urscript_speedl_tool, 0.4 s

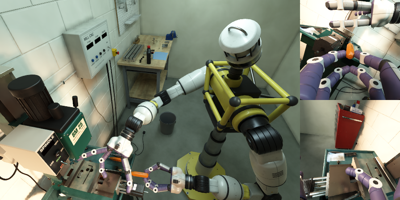R -265 880 386, -49 45 -75, -87 -28 40, 202, tips 29 -158 208, 29 164 206, -29 -3 223, -29 -164 206. L -20 1018 455, -98 7 19, 13 -47 87, 20, tips 29 23 234, 29 -23 234, -29 -9 233, -29 9 233. Camera 1065, 0 64 76, 100 0 0

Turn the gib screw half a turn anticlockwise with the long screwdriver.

speedl(in_tool([0.000, -0.001, 0.000, 0.00, 0.00, 0.00]), a=5) # right
rq_move(0) # right
set_thumb([0.000, 0.000, 0.000]) # right
set_index([0.000, 0.000, 0.000]) # right
set_middle([0.000, 0.000, 0.000]) # right
set_ring([0.000, 0.000, 0.000]) # right
speedl(in_tool([0.016, 0.034, -0.001, -0.03, -0.03, -0.60]), a=5) # left
rq_move(248) # left
set_thumb([0.000, 0.000, 0.000]) # left
set_index([0.000, 0.000, 0.000]) # left
set_middle([0.000, 0.000, 0.000]) # left
set_ring([0.000, 0.000, 0.000]) # left
